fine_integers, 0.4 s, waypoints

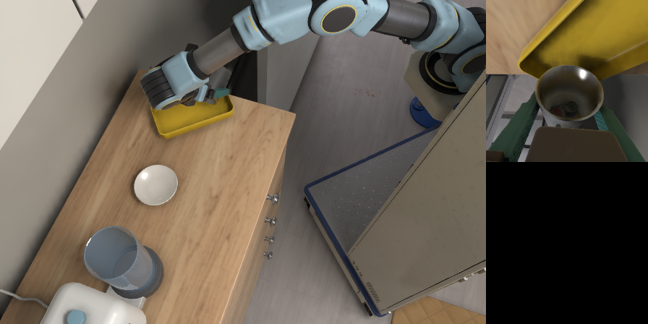R 691 -363 66, -52 -36 -77, 58 -81 -1, 65. Camera 866 265 992, -15 -40 -91, -90 43 -3
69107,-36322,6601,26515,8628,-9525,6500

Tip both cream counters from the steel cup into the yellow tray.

69865,-35909,6612,24790,8119,-12201,5563
